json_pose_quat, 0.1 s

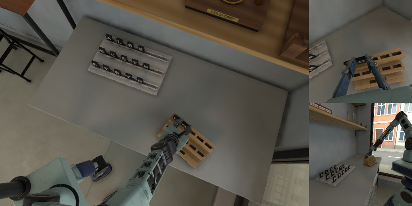R 630 18 187, 61 22 -76, 33 -95 -1, 35. Base. Camera 408 -64 1147, 16 24 -96, 86 -51 1
{"arm": {"position": [0.630, 0.018, 0.187], "rotation": [0.060, -0.926, -0.154, -0.340], "gripper": 0.035}, "base": [0.000, 0.000, 0.000]}

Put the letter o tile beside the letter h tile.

{"arm": {"position": [0.630, 0.018, 0.181], "gripper": 0.026}}
